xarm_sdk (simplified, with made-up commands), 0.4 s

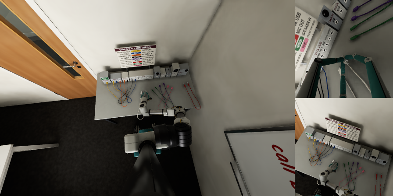R 556 -53 33, 83 -18 -53, -52 11 -85, 7, tips 0 -5 196, 12 3 198, -12 3 199. Base. Camera 31 -13 1203, 36 -4 -93, -13 -99 0
arm.set_servo_cartesian([556.5, -53.4, 33.4, -122.0, 0.0, -102.0])
arm.set_gripper_position(32)
arm.move_thumb(0.0, -4.5, 195.7)
arm.move_index(12.2, 2.7, 198.4)
arm.move_middle(-11.6, 2.6, 198.5)
base.move(0.0, 0.0, 0.0)

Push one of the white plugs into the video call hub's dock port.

arm.set_servo_cartesian([613.5, -38.7, 75.0, -122.1, 0.1, -96.2])
arm.set_gripper_position(68)
arm.move_thumb(0.0, 5.9, 191.8)
arm.move_index(-15.8, -6.3, 186.4)
arm.move_middle(16.4, -6.4, 186.5)
